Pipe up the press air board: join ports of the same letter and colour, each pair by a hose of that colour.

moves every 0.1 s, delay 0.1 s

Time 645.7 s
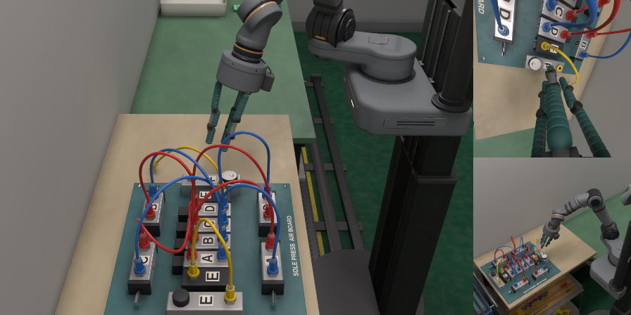C536 R490677511473595482457472414032e542578564

R465506522513479503500
R463512520513480504500
R461516520514481505500
R460520519514482506500
R460523518513482507500
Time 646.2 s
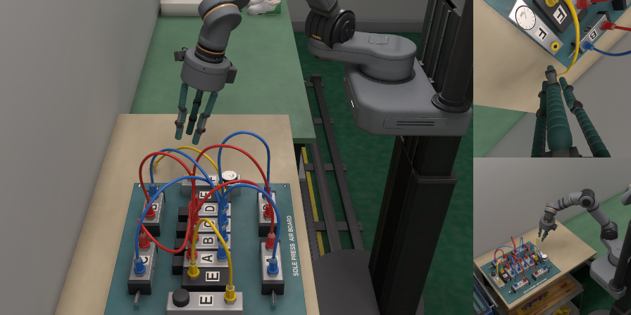C536 R471682523474596496495494400032e530584561

R461526516512483508500
R466526513510485508500
R478524508507488507500
R489519503504491505500
R497510500501495503500
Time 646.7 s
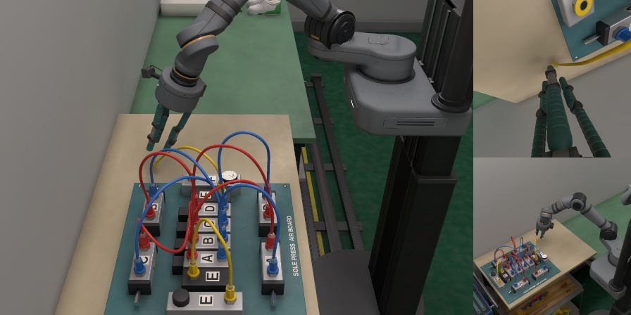C536 R453695532463593506523515404032e519594556

hold
hold
hold
R500506498
R500511497500501501500
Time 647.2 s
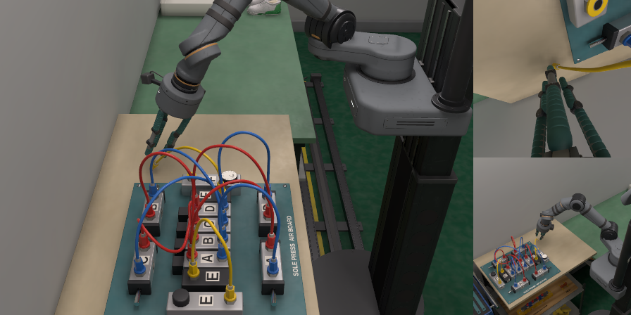C536 R452698532461592505526516405032e519595556

R499513496
R498513496
R497511497500501500500
R497509498500501500468
R498505498
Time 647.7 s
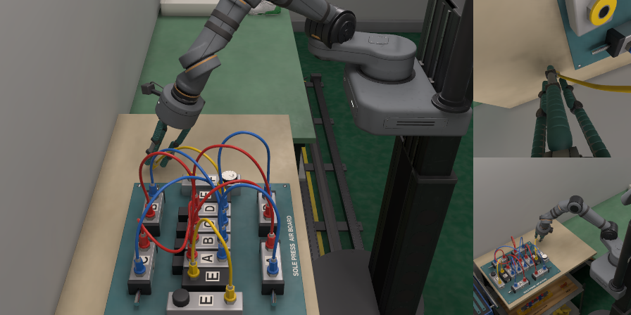C536 R451704530460592506525517405032e516599553

R499503499
hold
R500501501
R499501501
hold
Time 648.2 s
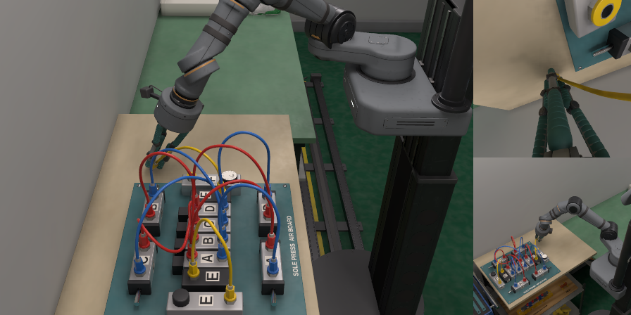C536 R450706530460591506525517405018e516600553

R500498501
R501495500
R503488498
R504483497
R504479496
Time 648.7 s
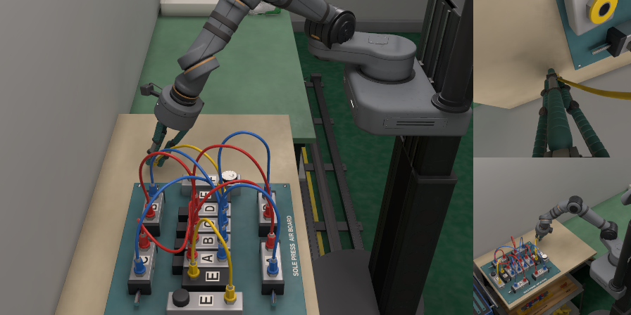C536 R451704530460591506525517404017e517599553

R503480497
R502488499
R500496500
R500500500
hold
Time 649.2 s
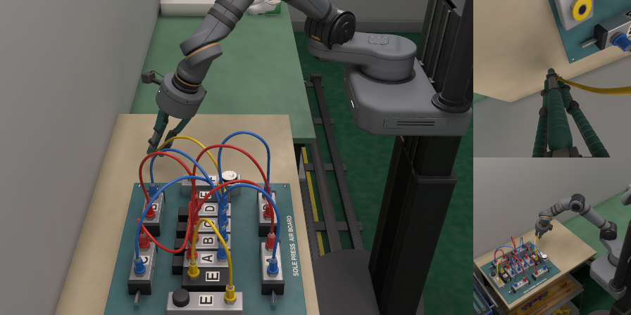C536 R452696528460591506525517404017e520594554

hold
hold
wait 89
R508495497500504498500
R517488493499509495500
R529481487497514492500
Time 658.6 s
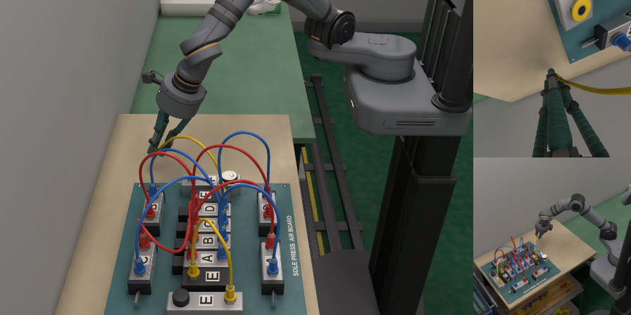C536 R455694528462592507521516403017e521593553

R537478485496518489500
R539477485494520488500
R537479484492520488500
R530483484489519489500
R523488485486519491500
